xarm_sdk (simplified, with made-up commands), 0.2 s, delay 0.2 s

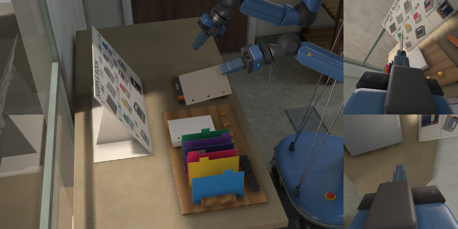R 604 -162 110, 64 6 -77, 77 1 64, 0. L 573 171 218, 97 10 -22, -14 -50 -85, 1. Base. Camera 877 1413 1109, -8 -76 -64, -99 14 -5
right.set_servo_cartesian([603.7, -162.4, 109.5, 140.0, -2.4, 92.4])
right.set_gripper_position(0)
left.set_servo_cartesian([573.3, 170.5, 218.1, -104.4, -28.2, -77.4])
left.set_gripper_position(11)
base.move(0.0, 0.0, 0.0)

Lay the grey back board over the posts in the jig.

right.set_servo_cartesian([603.9, -162.4, 109.4, 140.0, -2.5, 92.4])
left.set_servo_cartesian([559.1, 84.3, 163.8, -100.3, -15.6, -80.7])
left.set_gripper_position(4)
base.move(0.0, -0.1, 0.0)
